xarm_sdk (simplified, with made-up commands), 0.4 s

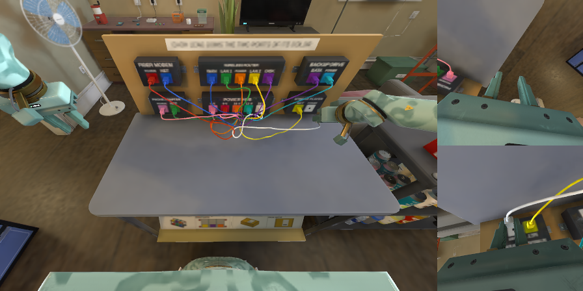R 606 -392 81, 67 0 -74, 0 100 0, 16. L 461 399 183, 20 7 -98, -35 94 0, 34. Base. Head 0 51. Camera 154 0 477, 63 0 -78, 0 -100 0
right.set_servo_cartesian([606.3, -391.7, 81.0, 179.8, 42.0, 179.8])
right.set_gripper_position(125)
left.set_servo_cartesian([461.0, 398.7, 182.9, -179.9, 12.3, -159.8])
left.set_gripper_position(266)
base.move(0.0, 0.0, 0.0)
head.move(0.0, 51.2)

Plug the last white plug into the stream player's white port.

right.set_servo_cartesian([627.7, -393.4, 74.9, 179.4, 42.2, 179.4])
right.set_gripper_position(1)
left.set_servo_cartesian([460.7, 398.8, 183.1, -179.8, 12.3, -159.8])
base.move(0.2, 0.0, 0.0)
